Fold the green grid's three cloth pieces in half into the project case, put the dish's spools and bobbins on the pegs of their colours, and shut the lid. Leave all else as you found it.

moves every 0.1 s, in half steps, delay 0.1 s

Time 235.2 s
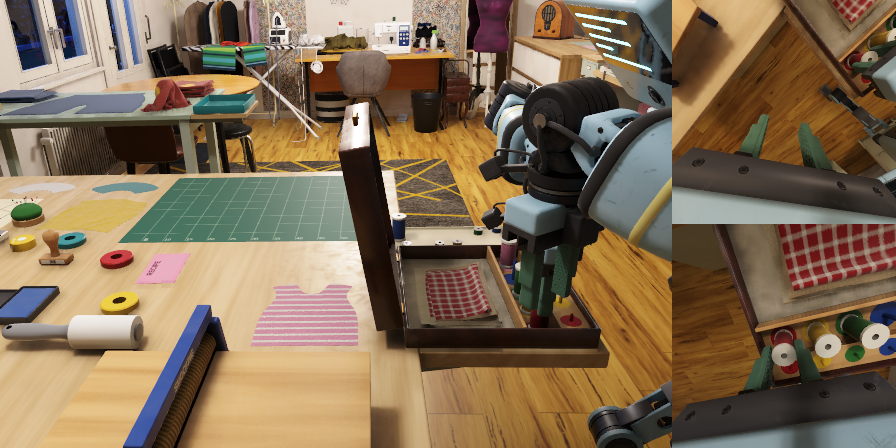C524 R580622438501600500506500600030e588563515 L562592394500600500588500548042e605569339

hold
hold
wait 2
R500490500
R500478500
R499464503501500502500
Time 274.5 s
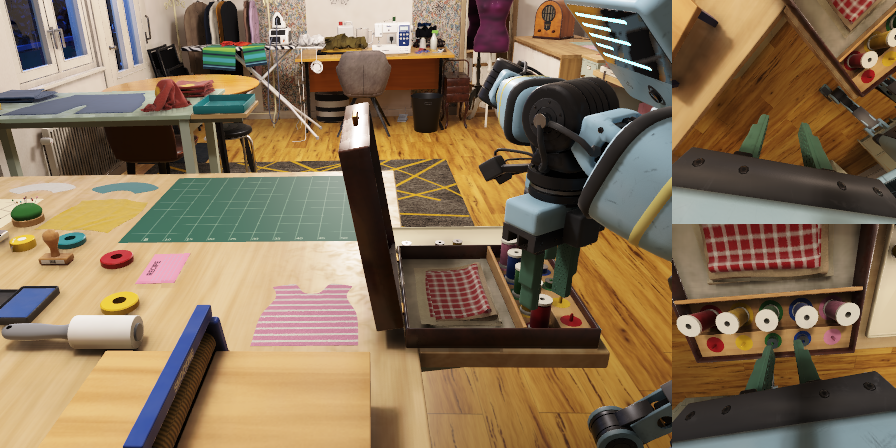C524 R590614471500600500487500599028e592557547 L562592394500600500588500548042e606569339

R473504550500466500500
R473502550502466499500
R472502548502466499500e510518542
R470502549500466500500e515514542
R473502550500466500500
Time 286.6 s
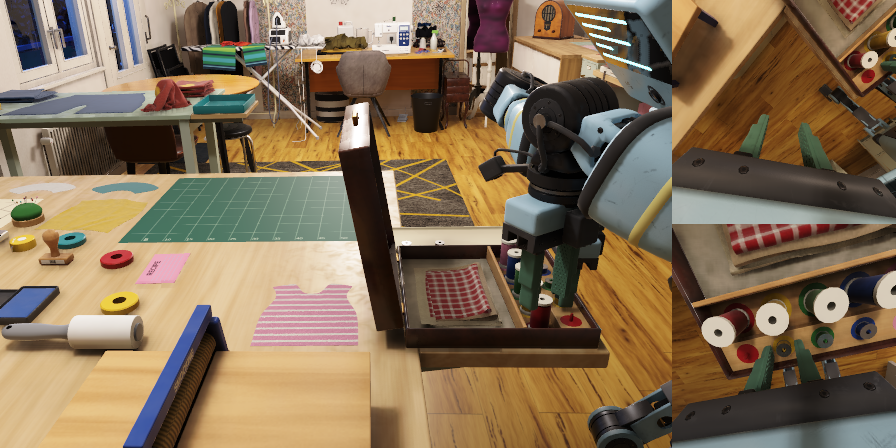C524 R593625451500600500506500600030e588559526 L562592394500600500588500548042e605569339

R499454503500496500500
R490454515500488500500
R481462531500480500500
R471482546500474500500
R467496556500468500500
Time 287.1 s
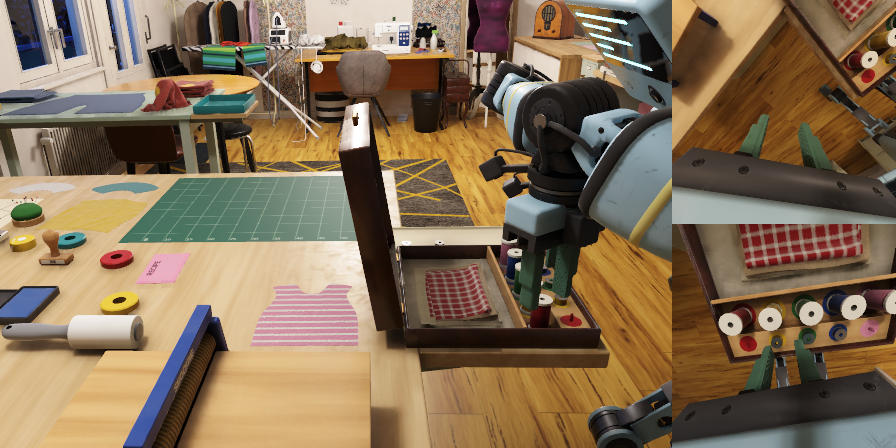C524 R589614457500600500491500600030e590557534 L562592394500600500588500548042e606569339

R466502561502466499500
R466502561502466499500e504516555
R465504559502464499500e507516556
R463502560500464500500
R464502562500466500500
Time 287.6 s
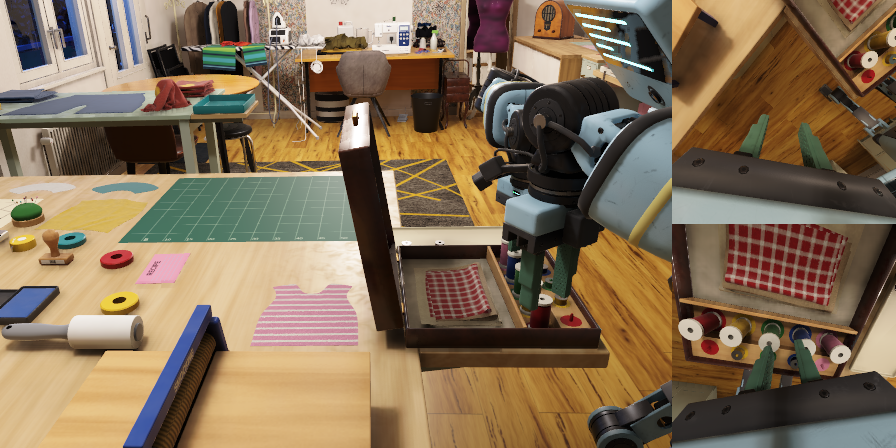C524 R581615472500600500461500592030e590561547 L562592394500600500588500548042e605569339

R464502562502466499500
R465504559502466499500
R465504559500466500500
R465502559500466500500
R466502561502466499500e517514541
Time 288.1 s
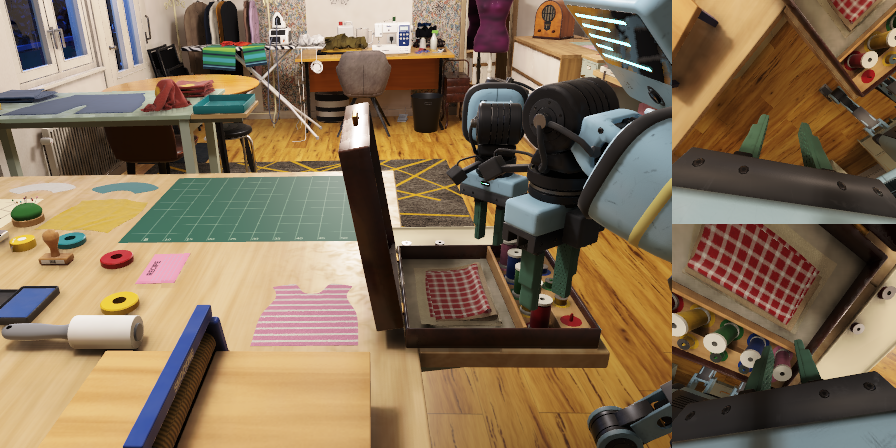C524 R571616489500600499434500575030e593568561 L562592394500600500588500548042e605569339

R465502559502466499500e517512538
R465502559500466500500e518510536
R465504559500466500500e516514532
R465504559502466499500
R466504558502464499500
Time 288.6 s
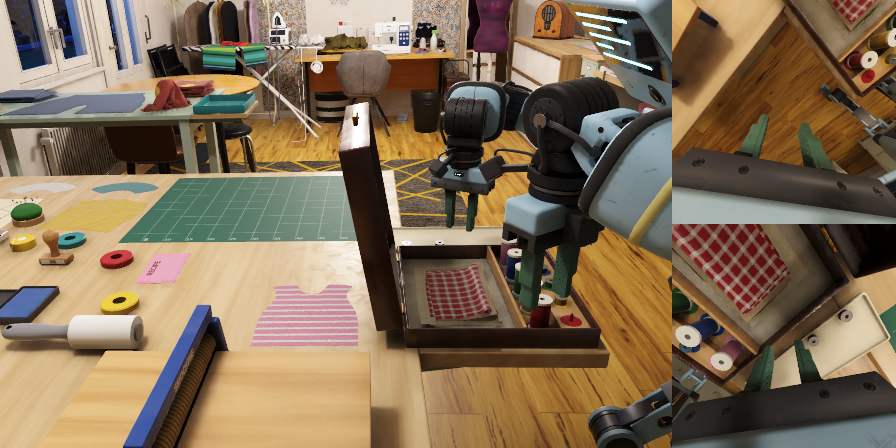C524 R561616506500600499413501549030e597572571 L562592394500600500588500548042e606569339

R469506555500464500500
R477518541500466500500
R486528524500466500500
R493534511500470500500
R498532504500476500500
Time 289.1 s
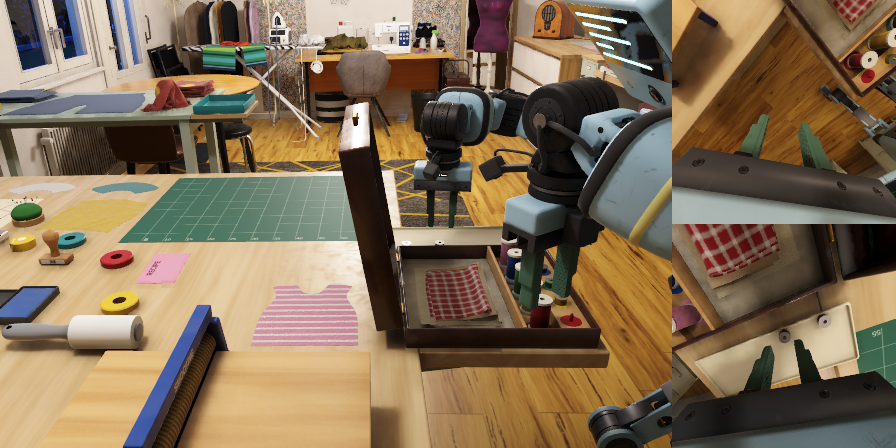C524 R554621517501600499402501518030e600577577 L562592394500600500588500548042e606569339

R500524500500482500500
R501516497501488502500
R502508499501494502500
R500504500500498500500
hold
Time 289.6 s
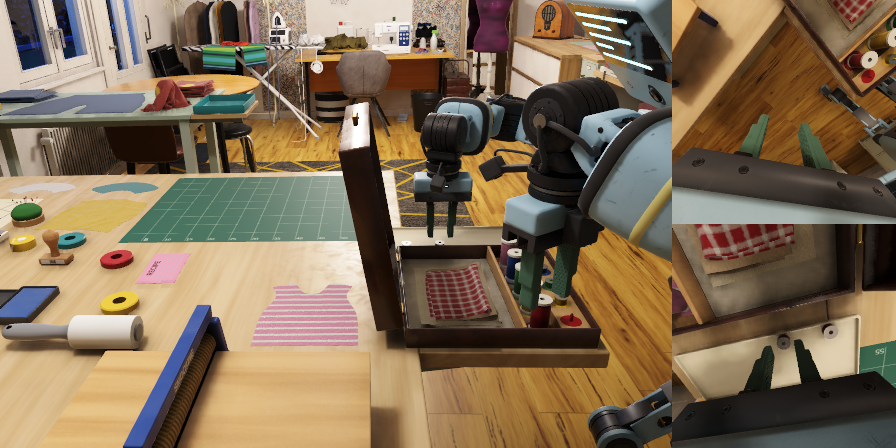C524 R554626517500600500400500506030e600581578 L562592394500600500588500548042e606569339

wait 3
R501502502
R501508502
R501510502
R501510502
R501510502
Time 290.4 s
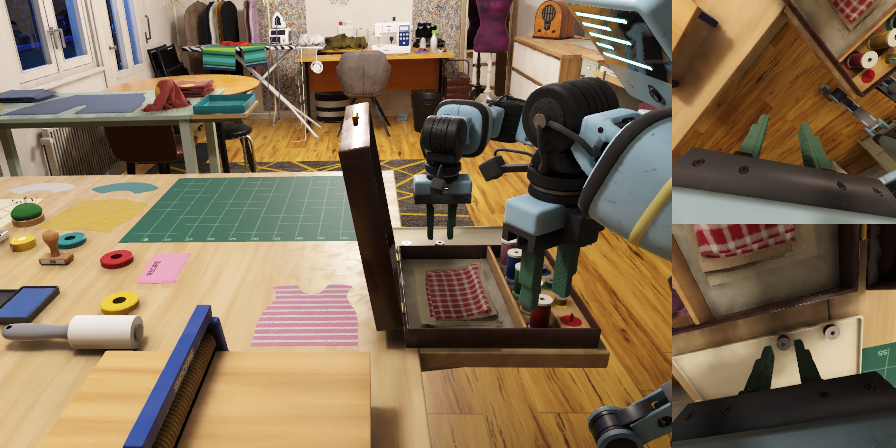C524 R554627517500600500400500506030e600582578 L562592394500600500588500548042e606569339

R500510500e500496500
R500510500
R500510500
R500512500
R500508500
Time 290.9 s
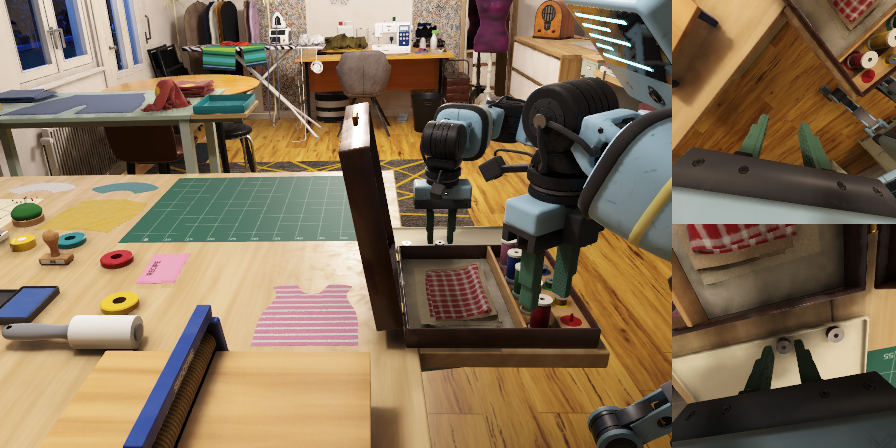C524 R554631517500600500400500506030e600582578 L562592394500600500588500548042e605569339

R500504500
R500502500
hold
hold
R500500500500500500497
hold
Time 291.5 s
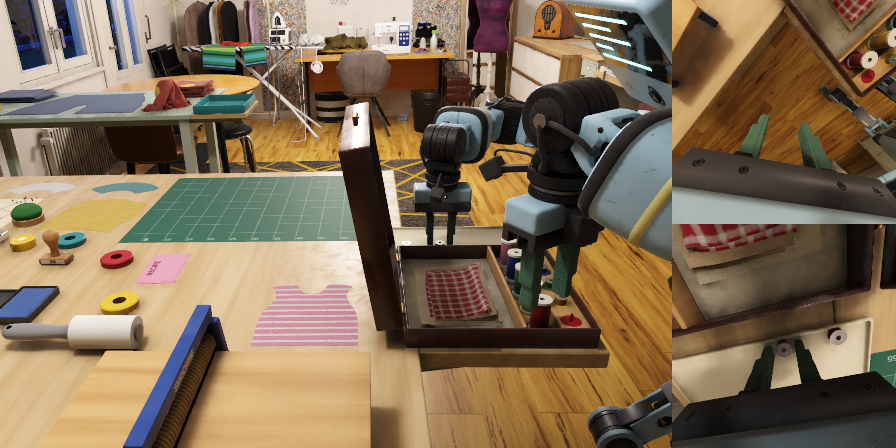C524 R554632517500600500400500506030e600583579 L562592394500600500588500548042e605569339

hold
R500500500500500500497
hold
R500500500500500500497
hold
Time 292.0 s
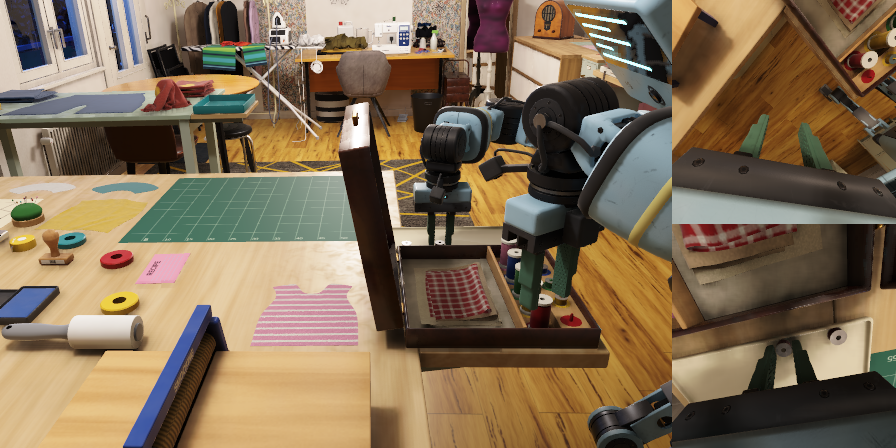C524 R554632517500600500400500506021e600583579 L562592394500600500588500548042e605569339

R500500500500500500497
hold
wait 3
R500490500500502500500
R500478500500504500500
R500462500500508500500
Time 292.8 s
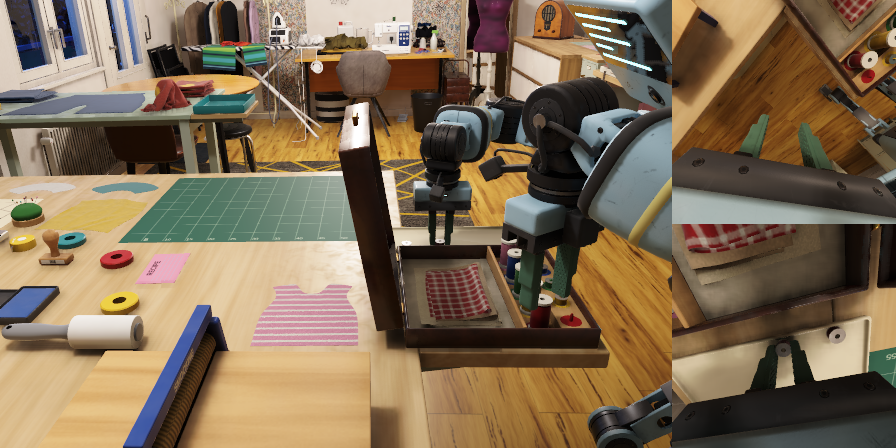C524 R554629517500600500400500508020e600582578 L562592394500600500588500548042e605569339

R500450500502510499500
R502438496503512501500
R509436492501516502500
R517456490500524500500e506472499
R524480486500532500500e503482498
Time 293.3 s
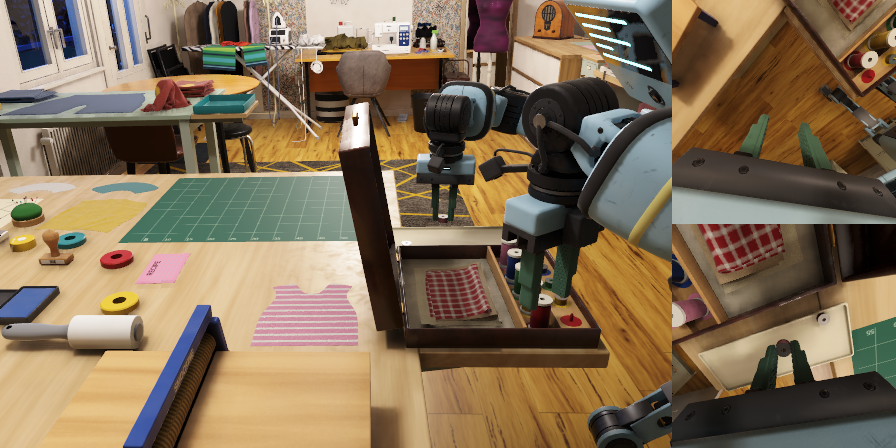C524 R557615516500600500403500522020e601574577 L562592394500600500588500548042e605569339

R530494480500536500500e505486501
R534498478500536500500
R536500477500536500500
R536500477500534500500
R537500476498534501500
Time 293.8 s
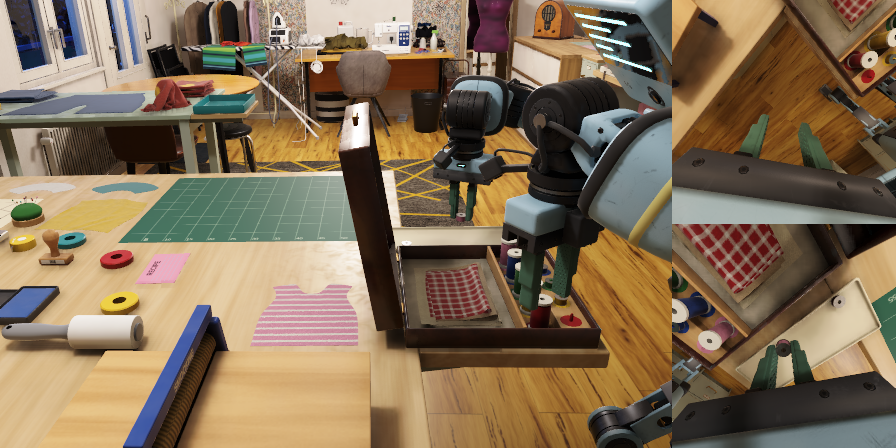C524 R566614510500600501416500554020e601572576 L562592394500600500588500548042e605569339

R537500476498536501500
R536500477500536500500
R536500477500534500500
R536500477500536500500
R536500477500536500500e501482493
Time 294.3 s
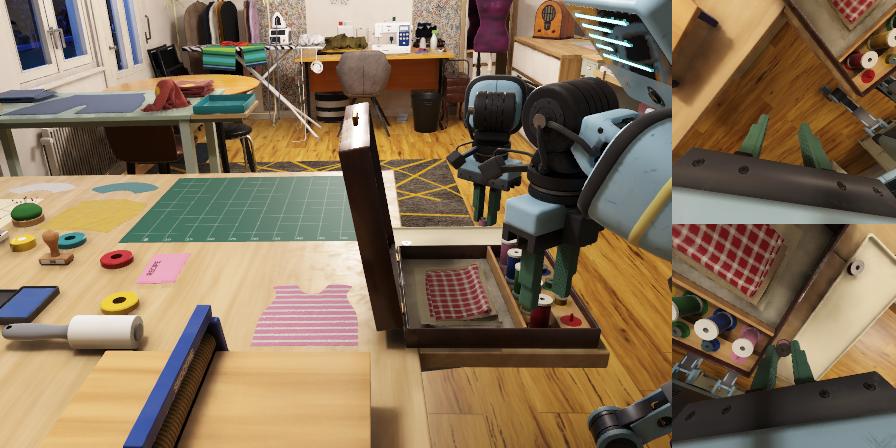C524 R575614504500600500436499577020e601570576 L562592394500600500588500548042e605569339

R536500477500536500500e502476492
R536500477500536500500e500482491
R536500477498534501500e499486489
R537500476498534501500
R536500477500536500500
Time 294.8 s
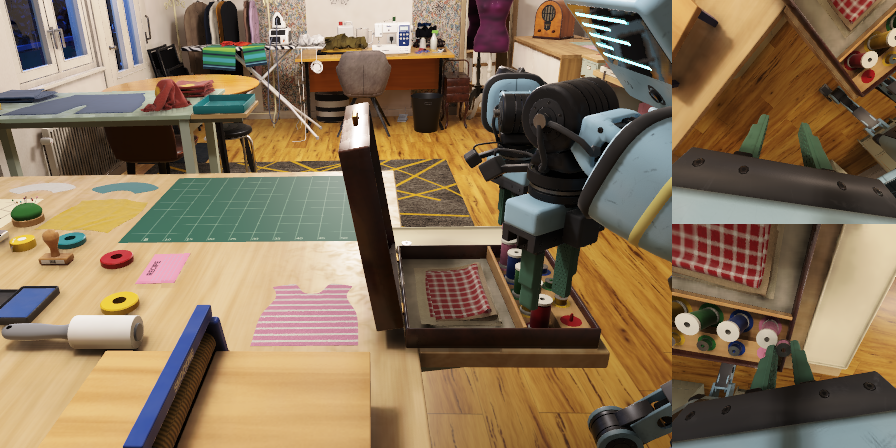C524 R586614497500600500468499595020e601564572 L562592394500600500588500548042e606569339

R534500478500536500500
R534502478500536500500
R530506480498534501500
R523516484498526501500
R517526490499518498500e497496490
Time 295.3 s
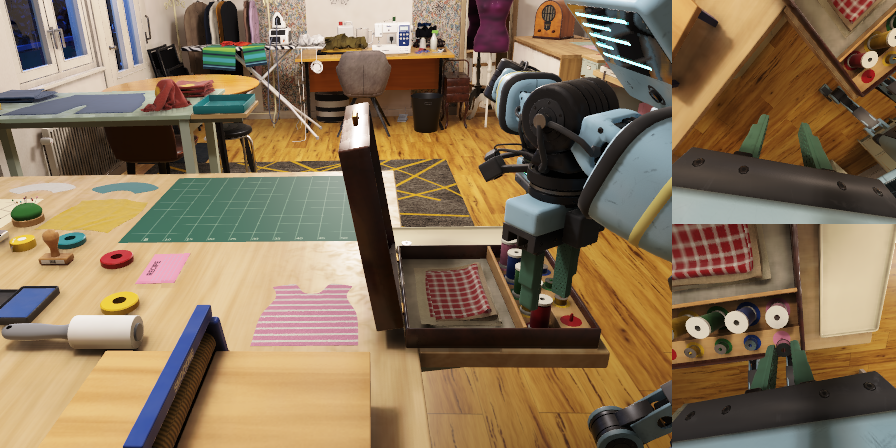C524 R595616492499600500500500600020e600560568 L562592394500600500588500548042e606569339

R509528495499512498500
R503522498500508500500
R500512500
R500504500
hold
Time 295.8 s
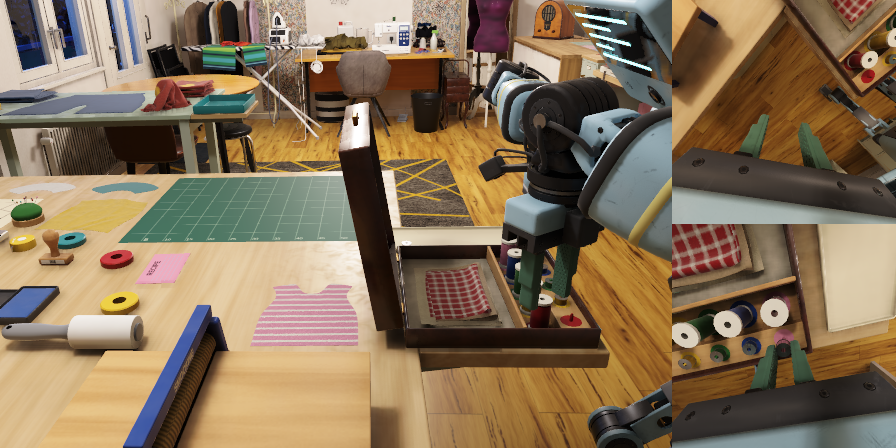C524 R596621491500600501506499600020e599561567 L562592394500600500588500548042e605569339

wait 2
R500502500
R500504500
R500504500
R501506502
R501506502
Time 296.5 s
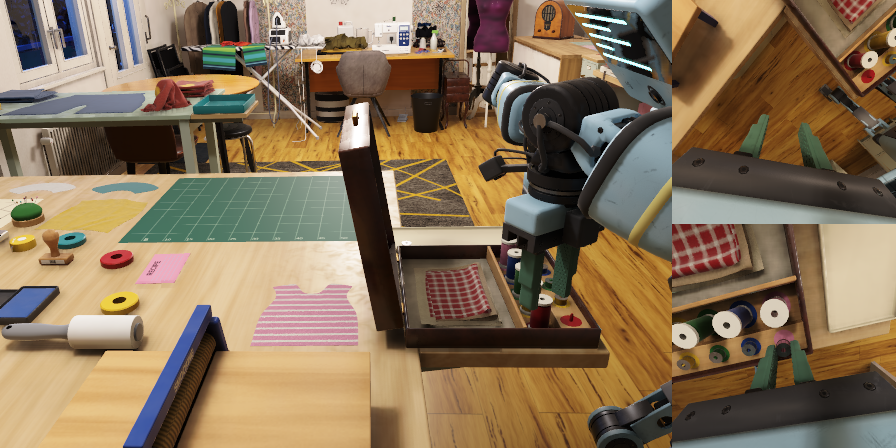C524 R596622491500600501506499600020e599561567 L562592394500600500588500548042e605569339

R500506500
R500508500
R500508500
R500506500
R500508500
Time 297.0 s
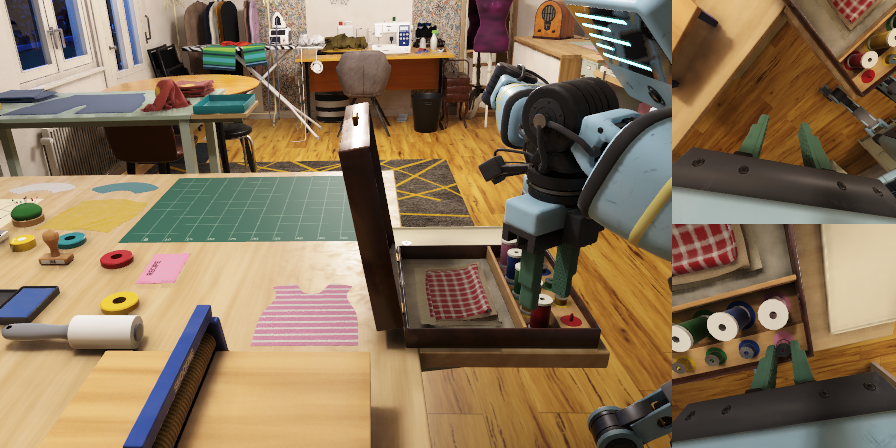C524 R596624491500600501506499600020e599562567 L562592394500600500588500548042e605569339

R500508500
R500508500
R500508500
R500508500
R500506500
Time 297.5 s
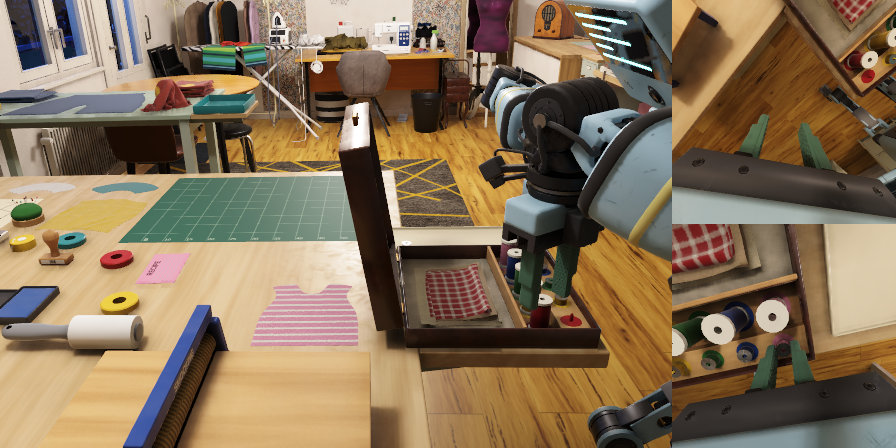C524 R596626491500600501506499600020e598563567 L562592394500600500588500548042e605569339

R500506500
R500508500
R500508500
R500500500
hold
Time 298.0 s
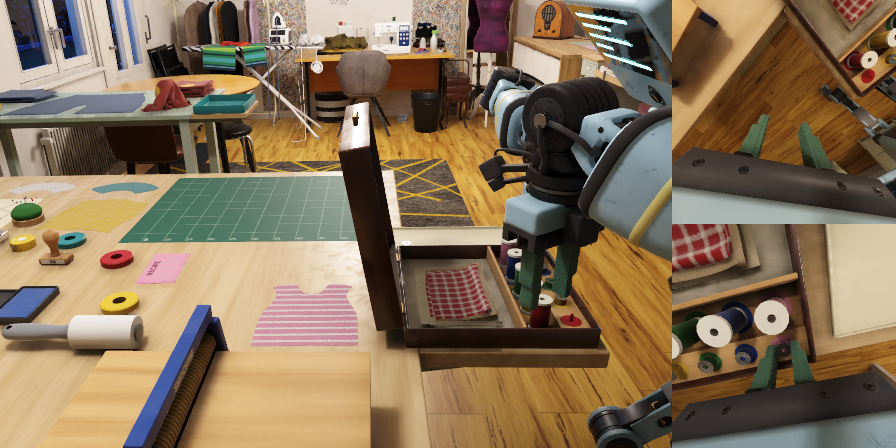C524 R596627491500600501506499600020e598564567 L562592394500600500588500548042e605569339

hold
hold
hold
hold
R500500500500500500510
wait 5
R500490500
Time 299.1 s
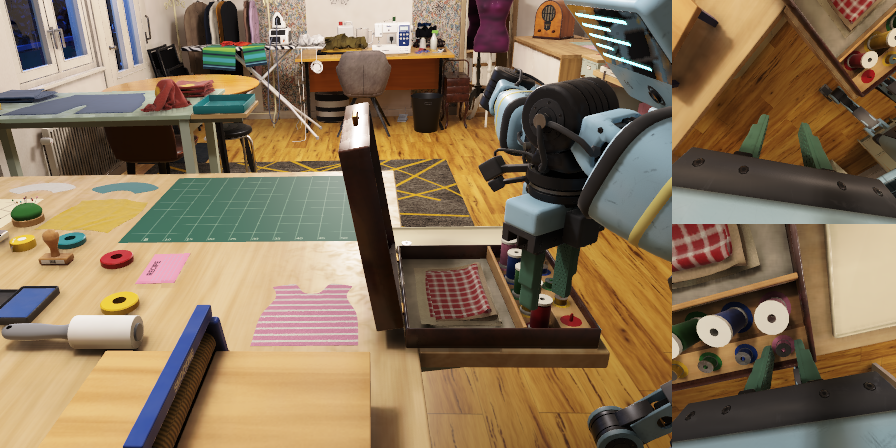C524 R596627491500600501506499600030e598564567 L562592394500600500588500548042e605569339

R500478500500498500500
R500464500
R498454501498496501500
R491454505498488501500
R484462512498480501500
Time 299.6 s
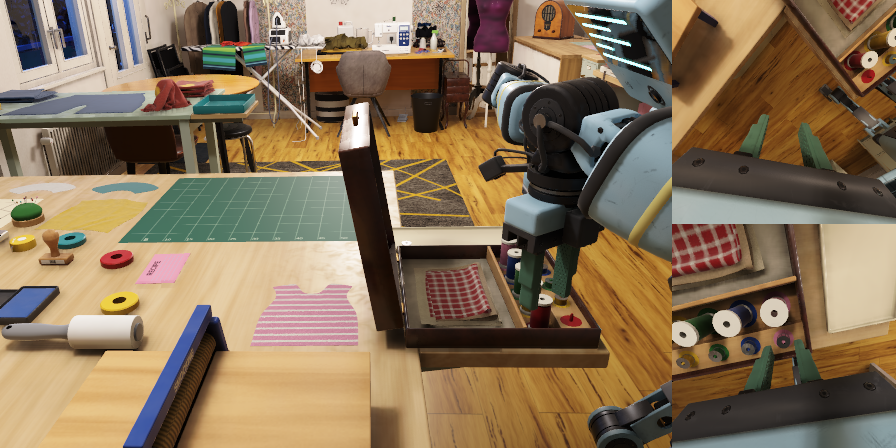C524 R596620491500600500504500600030e600561568 L562592394500600500588500548042e605569339

R477478516498472501500
R471492519498468501500
R470500520498466504500
R470500520498464504500
R470500520498466504500e508514518
